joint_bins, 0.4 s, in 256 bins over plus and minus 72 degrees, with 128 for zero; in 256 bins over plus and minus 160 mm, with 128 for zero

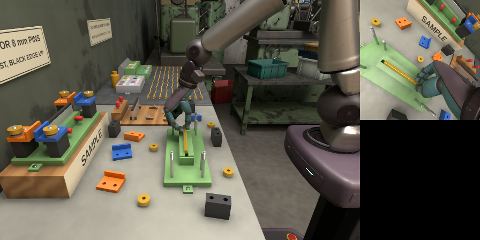R joints 20 20 1 109 14 36 -32, 473 -106 69, -32 1 -95, 95 5 -32, 3, tips 15 36 124, 23 55 125, 6 54 125, -10 43 56, -22 42 51. Torso joints 624. Base. Camera 502 531 408, -3 -90 -44, -100 2 1

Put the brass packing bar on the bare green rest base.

132 124 133 136 136 116 120 0 128 128 128 128 128 128 128 128 128 128 128 128 128 128 128 128 128 128 128
